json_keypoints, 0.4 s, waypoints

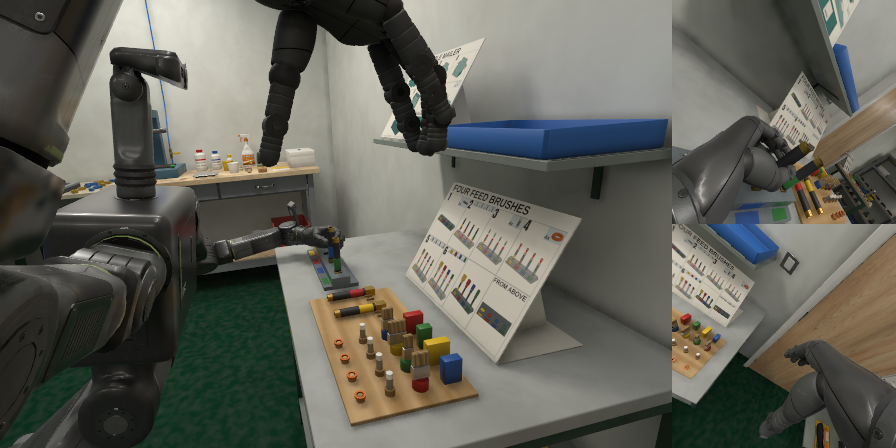R 324 -422 442, 0 0 -100, 100 -1 0, 96, tips 15 -12 123, 21 106 124, 4 106 125, -13 107 122, -28 104 102. L 447 343 104, 2 -100 1, -100 -2 -5, 14, tips 15 -31 124, 20 -61 125, 4 -60 125, -12 -59 121, -28 -58 109. Base. Camera 255 -701 462, 19 94 -28, 97 -22 -7
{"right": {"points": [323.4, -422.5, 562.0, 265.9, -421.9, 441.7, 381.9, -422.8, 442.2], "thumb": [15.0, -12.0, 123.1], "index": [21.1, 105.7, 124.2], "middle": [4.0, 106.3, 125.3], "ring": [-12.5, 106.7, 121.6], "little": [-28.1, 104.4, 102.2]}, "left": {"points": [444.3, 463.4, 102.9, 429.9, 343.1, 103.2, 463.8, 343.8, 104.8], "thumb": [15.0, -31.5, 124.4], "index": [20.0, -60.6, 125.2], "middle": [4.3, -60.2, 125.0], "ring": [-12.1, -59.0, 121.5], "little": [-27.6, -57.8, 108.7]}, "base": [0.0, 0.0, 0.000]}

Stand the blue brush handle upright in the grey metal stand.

{"right": {"points": [323.5, -422.5, 562.0, 265.9, -421.9, 441.8, 381.9, -422.7, 442.2]}, "left": {"points": [442.9, 463.9, 91.8, 429.0, 343.6, 93.2, 461.8, 344.4, 94.9], "thumb": [15.4, -30.9, 124.4], "index": [20.1, -61.1, 125.7], "middle": [4.3, -60.4, 125.1], "ring": [-12.2, -59.1, 121.6], "little": [-27.5, -57.9, 108.7]}}
